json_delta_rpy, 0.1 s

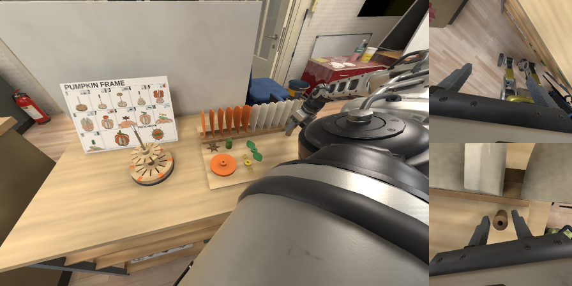R 184 -728 57, 25 -7 -97, -26 -97 0, 44. L 280 250 302, 0 0 -100, 0 -100 0, 110. Base. Head -48 45. Camera 95 -60 504, 47 -52 -71, -74 -67 0

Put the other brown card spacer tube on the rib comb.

{"right": {"position": {"x": 0.1, "y": 0.1, "z": -0.4}, "grip": 0.04}}
